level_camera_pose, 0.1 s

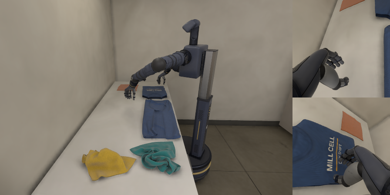R 178 564 1825, 8 100 -3, -92 9 39, 40, tips 15 19 125, 21 74 125, 4 74 125, -12 75 122, -28 77 109. L -127 555 1353, 5 100 -7, 60 -9 -79, 40, tips 15 -19 124, 21 -74 125, 4 -74 125, -13 -75 121, -27 -77 109. Base. Camera 1487, 0 38 93, 100 0 0
R545641706508600497408509539040t500500500i500500500m500500500r500500500l500500500 L468639588505600493560491421040t500500500i500500500m500500500r500500500l500500500 B500500500

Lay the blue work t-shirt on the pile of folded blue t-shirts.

R545641705508600497407509536040i500501500 L469639589505600493560491420040t500501500i500499500
